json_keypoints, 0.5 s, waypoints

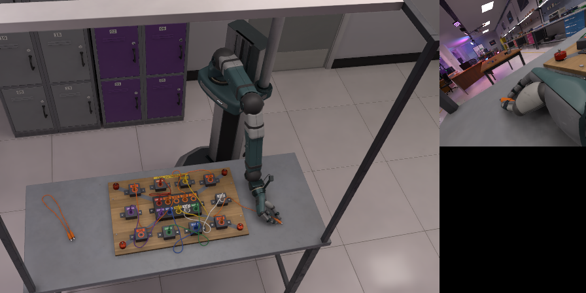R 269 677 8, -30 87 -39, 94 33 0, 3, tips 20 33 124, 17 58 124, 7 45 63. Base. Camera 1314 1243 1846, -46 -44 -77, -76 64 10
{"arm": {"points": [305.0, 573.0, 54.9, 257.6, 673.5, 8.1, 279.6, 681.2, 8.1], "thumb": [19.8, 33.3, 124.3], "index": [16.7, 58.1, 123.9], "middle": [6.7, 44.9, 63.0]}, "base": [0.0, 0.0, 0.000]}

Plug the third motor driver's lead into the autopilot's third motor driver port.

{"arm": {"points": [304.9, 573.2, 52.7, 259.0, 673.9, 5.2, 277.9, 680.5, 5.1], "thumb": [16.9, 46.3, 120.0], "index": [17.5, 49.8, 121.4], "middle": [6.6, 44.2, 67.8]}, "base": [0.0, 0.0, -0.001]}
